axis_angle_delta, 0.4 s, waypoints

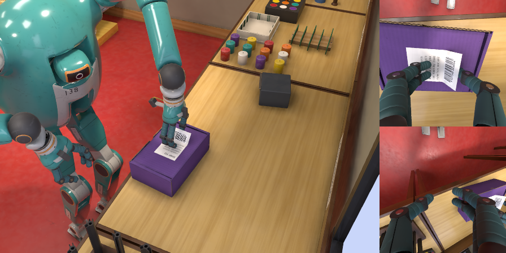R 403 -255 124, 11 37 -92, -5 93 37, 35, tips 0 -27 146, 12 26 147, -12 26 147. L 531 27 100, 0 4 -100, -10 99 4, 46, tips 0 33 145, 12 -30 146, -12 -31 146. Base. Camera 1057 -641 933, -42 60 -68, 82 57 -1

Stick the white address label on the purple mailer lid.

right position: 0.0 0.0 0.0; gripper: 3.6; thumb: 0.0 0.0 0.0; index: 0.0 0.0 0.0; middle: 0.0 0.0 0.0
left position: -0.5 5.0 -0.2; rotation: 0.28 0.13 -0.95 0.4; gripper: 5.4; thumb: 0.0 0.4 0.0; index: 0.0 -0.5 0.1; middle: 0.0 -0.3 0.0
base: 0.0 0.0 0.0
